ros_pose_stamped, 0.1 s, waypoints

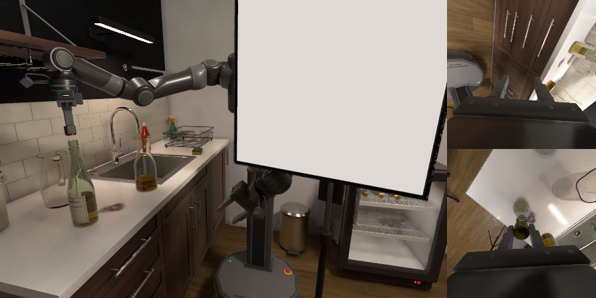R 628 -538 1244, 0 0 -100, -63 -78 1, 32. L 548 -37 971, -14 -71 -69, 20 -70 68, 55. Camera 1213 131 1359, -94 -26 -24, -26 96 -1
right_pose: {position: {x: 0.6278, y: -0.5375, z: 1.2437}, orientation: {x: 0.942, y: -0.335, z: -0.002, w: 0.002}}
right_gripper: {position: 0.0321}
left_pose: {position: {x: 0.5480, y: -0.0374, z: 0.9714}, orientation: {x: 0.917, y: 0.065, z: -0.102, w: 0.380}}
left_gripper: {position: 0.0549}

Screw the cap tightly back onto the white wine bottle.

right_pose: {position: {x: 0.6277, y: -0.5380, z: 1.2433}, orientation: {x: 0.942, y: -0.335, z: 0.000, w: 0.003}}
right_gripper: {position: 0.0000}
left_pose: {position: {x: 0.5478, y: -0.0377, z: 0.9715}, orientation: {x: 0.917, y: 0.062, z: -0.100, w: 0.382}}
